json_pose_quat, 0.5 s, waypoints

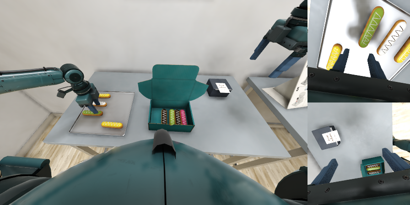R 479 -371 325, 1 0 -100, -100 0 -1, 110. L 415 333 87, 0 -1 -100, 98 21 0, 46. Base. Head 4 50. Camera 106 5 522, 64 4 -77, 7 -100 0
{"right": {"position": [0.479, -0.371, 0.325], "rotation": [0.001, -0.708, 0.706, -0.003], "gripper": 0.110}, "left": {"position": [0.415, 0.333, 0.087], "rotation": [0.003, 0.629, 0.777, -0.005], "gripper": 0.046}, "base": [0.000, 0.000, 0.000], "head": [0.069, 0.874]}

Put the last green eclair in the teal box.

{"right": {"position": [0.479, -0.371, 0.324], "rotation": [0.001, -0.708, 0.707, -0.003]}, "left": {"position": [0.421, 0.385, 0.079], "rotation": [0.001, 0.696, 0.718, -0.005]}}
